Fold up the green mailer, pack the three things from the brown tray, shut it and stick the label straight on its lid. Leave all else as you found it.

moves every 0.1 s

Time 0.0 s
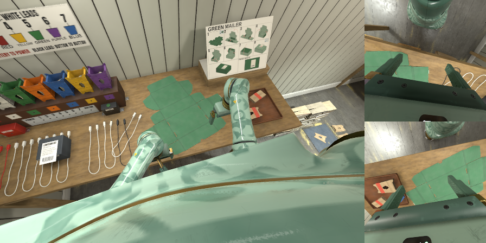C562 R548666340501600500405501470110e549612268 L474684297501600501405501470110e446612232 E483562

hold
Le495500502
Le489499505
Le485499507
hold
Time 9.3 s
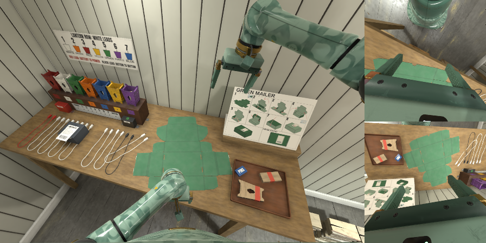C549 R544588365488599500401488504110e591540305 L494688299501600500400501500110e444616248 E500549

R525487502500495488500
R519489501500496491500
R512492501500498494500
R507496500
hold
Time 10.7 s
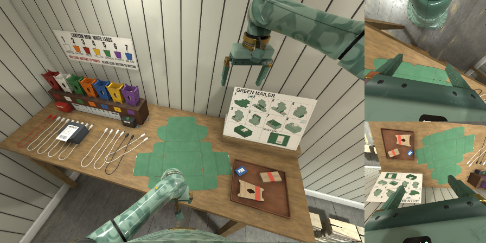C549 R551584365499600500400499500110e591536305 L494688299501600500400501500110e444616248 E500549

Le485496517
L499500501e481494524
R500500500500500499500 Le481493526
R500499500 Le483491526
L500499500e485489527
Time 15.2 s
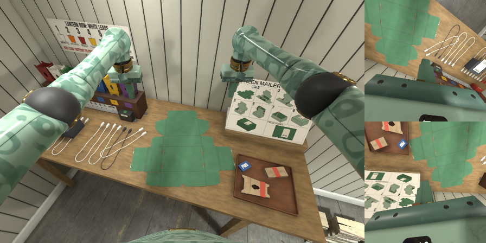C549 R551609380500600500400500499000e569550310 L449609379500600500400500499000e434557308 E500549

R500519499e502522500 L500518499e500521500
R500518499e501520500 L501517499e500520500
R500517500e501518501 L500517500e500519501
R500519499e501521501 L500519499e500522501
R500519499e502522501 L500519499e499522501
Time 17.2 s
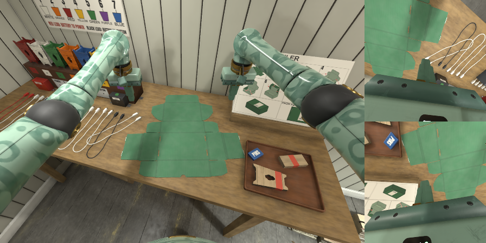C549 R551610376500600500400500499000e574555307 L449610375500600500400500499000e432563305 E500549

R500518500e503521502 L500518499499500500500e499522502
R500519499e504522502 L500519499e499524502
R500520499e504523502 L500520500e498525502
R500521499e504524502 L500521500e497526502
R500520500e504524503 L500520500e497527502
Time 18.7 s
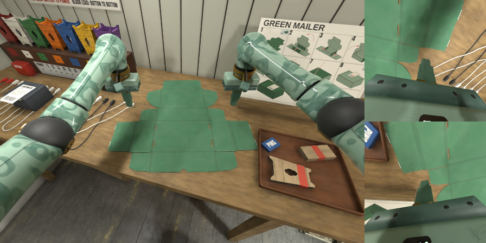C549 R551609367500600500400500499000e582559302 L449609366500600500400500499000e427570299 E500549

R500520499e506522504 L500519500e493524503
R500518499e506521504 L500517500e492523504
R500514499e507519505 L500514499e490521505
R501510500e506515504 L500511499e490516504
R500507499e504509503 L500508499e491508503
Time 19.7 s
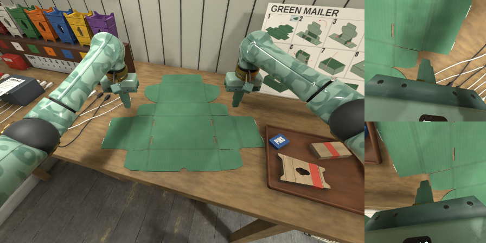C549 R551607363500600500400500499000e587559300 L449606362500600500400500499000e421570298 E500549

R504528512500501500500 L504524509501500500500
R503531510 L504528507
R501525504 L502523503
R499515500 L501515500
R500509499 L500509499
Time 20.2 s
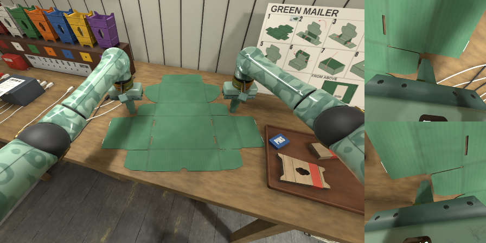C549 R553618366500600500400500500000e582564301 L450617365500600501400500499000e425574298 E500549

L500505499
hold
L500505499499500500500
R500506499
hold
R499506499
R495505499 L500504499
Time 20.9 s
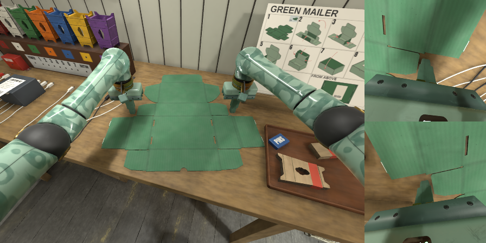C549 R553618366501600500400501500000e582564301 L450617365500600501400500499000e425574298 E500549

R490503499 L499503499
R485503499 L498503499
R483503499 L497503499
R485503499500500501500 L495502499
R486502499 L494502499
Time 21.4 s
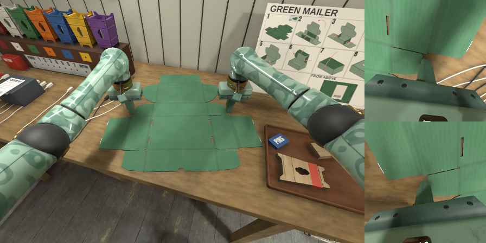C549 R548618366501600500400501500000e578564301 L449617365500600501400500499000e424574297 E500549

R489499499 L495498500
R491494499 L498493500
R493484499 L503484500
R492476499500500502500 L509476499
R487473499500500504500 L514474499500500496500
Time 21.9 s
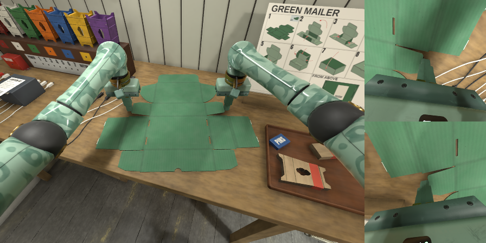C549 R545613366501600500400501500000e578561302 L449612365499600500400499499000e424572298 E500549

R484475499500499507500 L515475500500500493500
R493482499500499509500 L507482500500500491500
R507493499500500510500 L494492500500500490500
R518508500500500511500 L482508499500500489500
R521520500500500511500 L479520499501500489500
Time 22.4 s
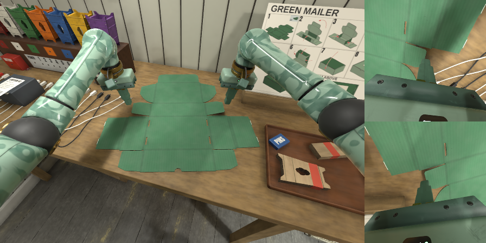C549 R545607366486599500401486499000e583561301 L448606365514599500401514499000e420570298 E500549

R514517500500500507500 L485518499501500493500
L495507499500500497500
R500500499500500501500
L500499499
hold
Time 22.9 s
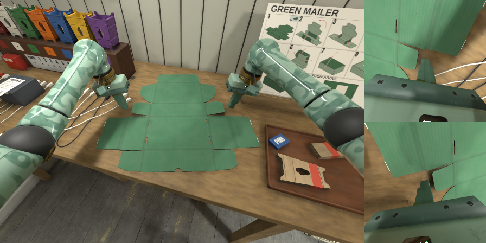C549 R549611366479598500402479499000e586564299 L445610364521598500402521499000e417573295 E500549

hold
R497511499500500504500 L502511499500500496500
R493520499500500508500 L506520498500500492500
R489517499500500511500 L511517498500500489500
R486503500500501513500 L514504500501500487500
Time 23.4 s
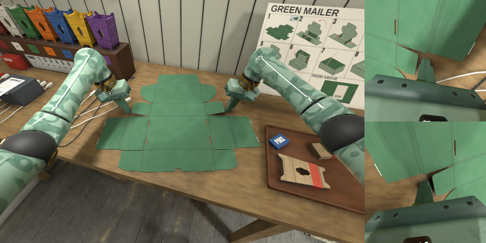C549 R546617365470595499405470500000e586568297 L447616364530595500405530499000e418577293 E500549

R486488499500501514500 L514489500501500486500
R487479499500500513500 L513478499500500486500
R483475499501499509500 L517475499500500491500
R479476499 L521477500
R474481499500500499500 L526481500500500501500
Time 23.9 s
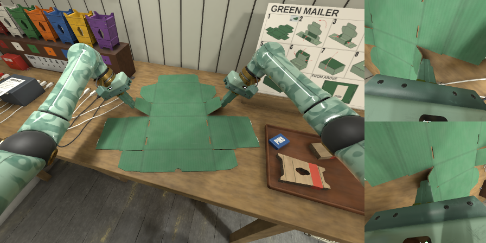C549 R538608366453588500412453499000e586567297 L455607364547588501412547499000e418576294 E500549

R470486499500500496500 L530486500500500504500e518495508
R469494499500500495500 L531494500500500505500
R469501499500500496500 L531500500500500505500
R471508500500500496500 L530508500500500504500
R473513500500500495500 L527514500500500504500
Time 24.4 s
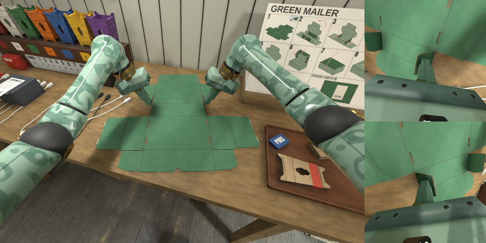C549 R522606366460592500408460499000e576565301 L471605364540592501408540499000e428574298 E500549

R478517499 L521518499
R483519499 L516519499
R490518499 L511517499
R494514499 L506514500
R497508499 L503508500
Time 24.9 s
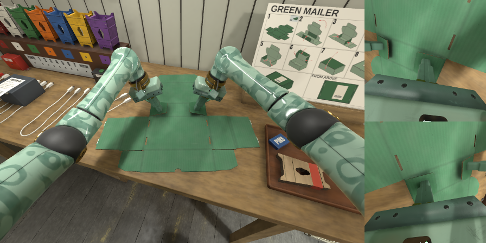C549 R515615365463593500407463500000e568567302 L479614364538592500408538499000e434576297 E500549

R500500500500500499500 L500500499500500502500
R506486500500500492500 L494486499500500508500
R515472500500500485500 L486472500500500514500
R526467499501500484500 L474467500500500516500
R534470499500500484500 L466470499500500516500
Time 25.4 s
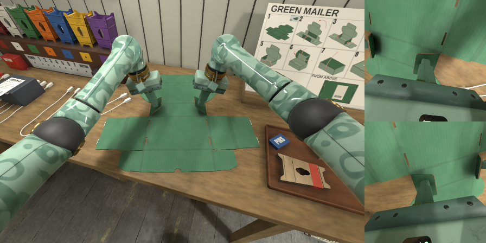C549 R520607366478598500402478499000e569561304 L474606364522597501403522499000e433571300 E500549

R539474500500500483500 L461473499500500517500
R538477499500500483500 L462476499500500517500
R528486493500500489500 L471485493499500512500e480485502
R518496485499501495500 L482495485e471492496
R517503472 L483502472e458501488
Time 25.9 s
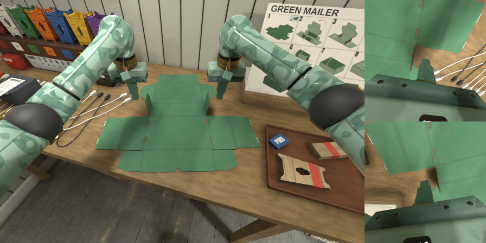C549 R536598363500600500400500500000e577554304 L458597361500600501400500499000e423563301 E500549

R521505459 L479504459
R524507447 L478507447
R521507441 L481508441
R516509438 L486509438e455507469
R511510438 L490510437e462506469
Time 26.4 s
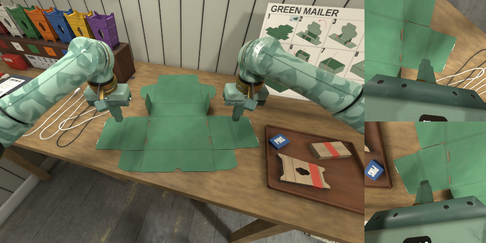C549 R546601337500600501400500500000e602558293 L448601335500600502400500499000e397567288 E500549

R508511443 L493511443e469505471
R506511451 L495511451e476504476
R504510466 L497509466
R501508480 L499507480
R500504491 L500504491
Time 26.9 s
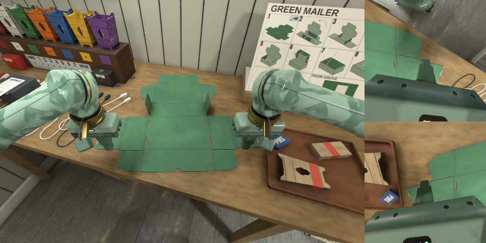C549 R548606315500600501400500500000e613560284 L446605314500600501400500499000e386569277 E500549

hold
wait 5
R501500500
hold
hold
hold
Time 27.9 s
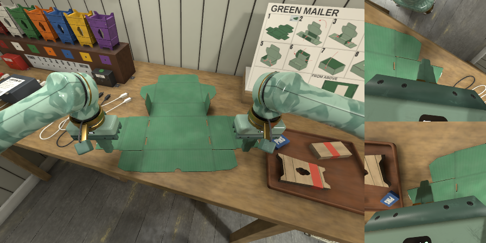C549 R549607315500600500400500500000e613560283 L446606313500600500400500499000e386569277 E500549

R500510499500499500500 L500511498
R500521499 L501522497
R500525499 L501525497
R500521499 L501521499e505518491
R499515499 L501515499
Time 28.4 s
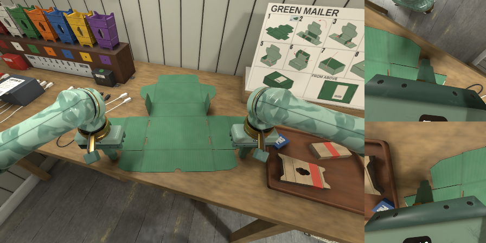C549 R549616314500600499400500499000e612566281 L446615313500600500400500499000e387576273 E500549

R499509500 L500509499
hold
L500502500
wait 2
R498502500 L502502500500501500500
R495502500 L505502500
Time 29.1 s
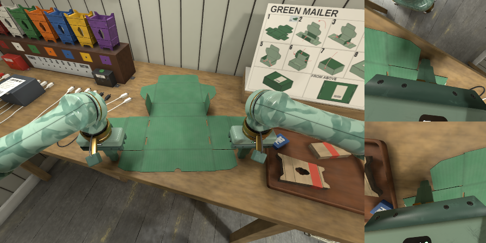C549 R548618315501600500400501499000e612567281 L446617313500600501400500500000e388578273 E500549

R492502500 L508502500
R493501500 L509501500
R495498500 L507498500
R497493500 L504493501
R496484499e499494504 L505484500
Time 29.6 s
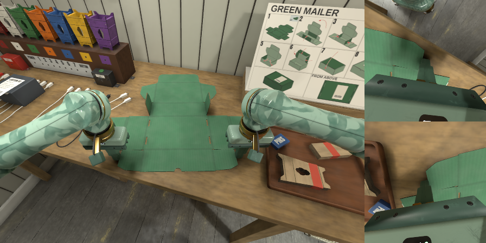C549 R546616314501600500400501499000e610567283 L448616313499600500400499500000e389577274 E500549

R493476499e498490507 L508476499
R488474499500500504500 L513474499500500496500
R485475499500500507500 L515475500500500493500
R494482499500500509500 L506482499500500491500
R507491500500500510500 L493492499500500490500e488507483
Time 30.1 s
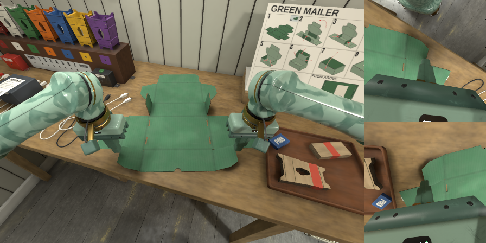C549 R543605314492600500400492500000e611562285 L452605312508600500400508500000e388570278 E500549

R518507500500500511500 L483508499500500488500e485518468
R521520500500500511500 L480520499500500489500e486523463
R515517500501500507500 L485517499500500493500
R506507500501500503500
R501500500
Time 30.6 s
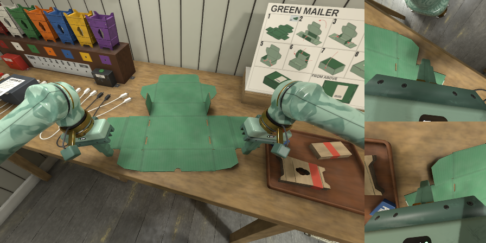C549 R550611315479598500402479499000e619567273 L445610312521598500402521500000e382578265 E500549

hold
hold
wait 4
R496511499500500504500 L504511501500500496500
R492521499499500508500 L508521501500500492500
R488517499499500512500 L511517501500500489500
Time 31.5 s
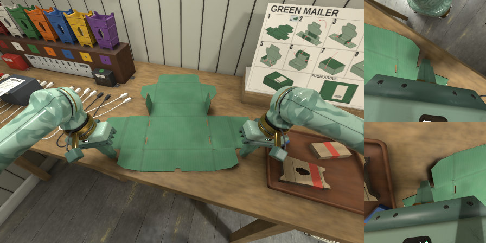C549 R548615314474597499403474499000e619570271 L447615313526596500404526500000e384582263 E500549

R486504500500500514500 L514503501501500487500
R487489499501500514500 L514489500501500486500
R488479499501500513500 L513479499500500487500e500503495
R483475499500500509500 L517475499500500491500e503500505
R479476499 L521477499
